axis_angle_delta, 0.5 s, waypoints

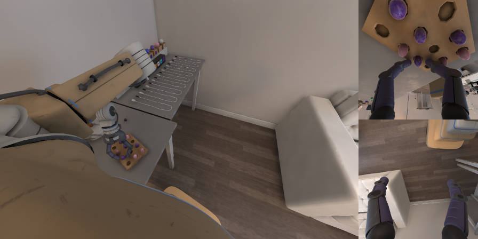R 340 -376 302, 0 0 -100, 0 100 0, 126, tips 0 -74 146, 0 74 147. L 139 398 31, -27 -26 -93, 69 -72 0, 30, tips 0 24 146, 0 -23 146. Base. Head 32 50. Camera 87 41 586, 54 34 -77, 53 -85 0

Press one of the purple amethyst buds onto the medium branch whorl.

right position: 0.0 0.0 0.0; rotation: -0.85 0.52 0.01 0.1
left position: 0.0 -0.1 -0.1; rotation: 0.17 -0.98 -0.12 0.2; gripper: 1.8; thumb: 0.0 -0.7 0.0; index: 0.0 0.6 0.0
base: 0.0 0.0 0.0
head: -0.1 0.0
